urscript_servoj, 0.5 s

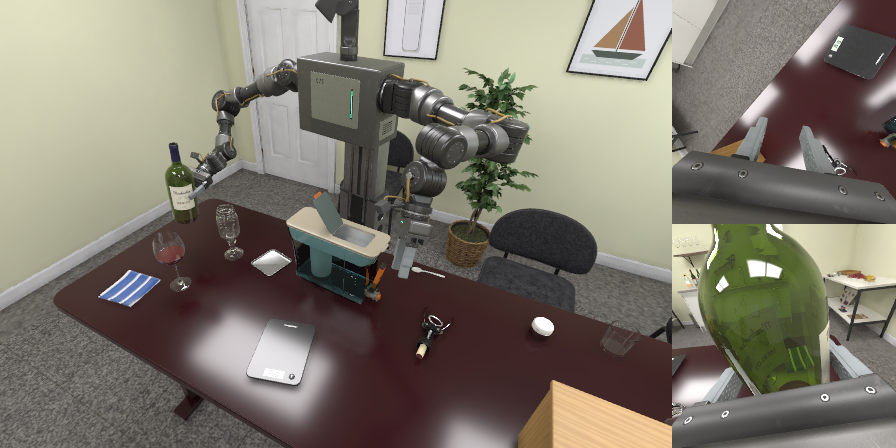R joints 29 67 -83 101 42 -14 57, 560 -427 1041, 96 17 -21, 20 -97 11, 99. L joints 87 68 -79 94 -76 -16 -118, 579 531 1189, 44 8 -89, -68 -62 -39, 46. Torso joints 930. Base. Camera 1141 758 1722, -66 -48 -57, -60 80 2
servoj([0.5085, 1.1633, -1.4423, 1.7553, 0.7251, -0.2399, 0.9892]) # right
rq_move(27) # right
servoj([1.5245, 1.1872, -1.3797, 1.6384, -1.3334, -0.2724, -2.0542]) # left
rq_move(148) # left
set_torso([0.930])
set_base([0.000, 0.000, 0.0000])

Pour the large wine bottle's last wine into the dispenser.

servoj([0.7255, 1.2611, -1.4137, 1.8409, 0.3716, 0.0101, 0.9627]) # right
rq_move(50) # right
servoj([1.5239, 1.1899, -1.3793, 1.6396, -1.3319, -0.2712, -2.0555]) # left
set_base([0.000, 0.000, -0.0001])
